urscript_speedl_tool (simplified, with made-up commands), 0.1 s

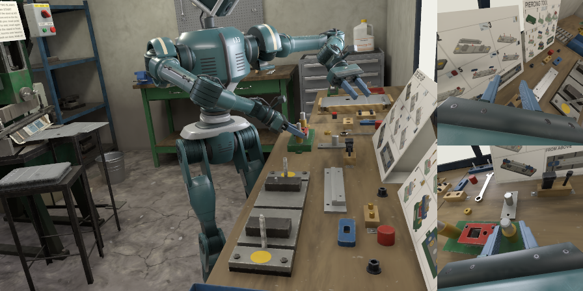R 262 435 1390, 82 57 -3, -4 0 -100, 38. L 440 278 1244, 30 58 -75, -93 0 -37, 41. Base. Camera 502, -4 31 95, 99 12 0

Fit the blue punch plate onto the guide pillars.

right: speedl(in_tool([0.000, 0.000, 0.000, 0.00, 0.00, 0.00]), a=5)
right: rq_move(167)
left: speedl(in_tool([0.000, 0.000, 0.000, 0.00, 0.00, 0.00]), a=5)
left: rq_move(159)
set_base([0.000, 0.000, 0.00])
